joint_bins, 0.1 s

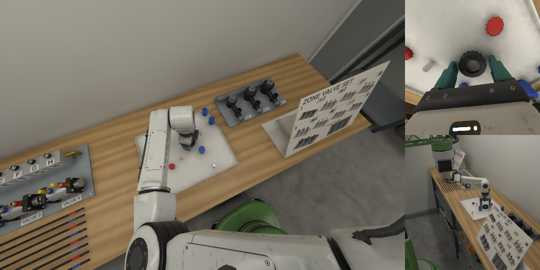R joints -77 56 104 94 -55 -81 105, 712 122 20, 0 0 -100, 78 -63 0, 73. Torso joints 594. Base. Head -28 68. Camera 492 168 629, 33 -18 -93, -47 -88 0

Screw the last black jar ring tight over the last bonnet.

128 128 128 128 128 128 128 89 128 128 128 128 128 128
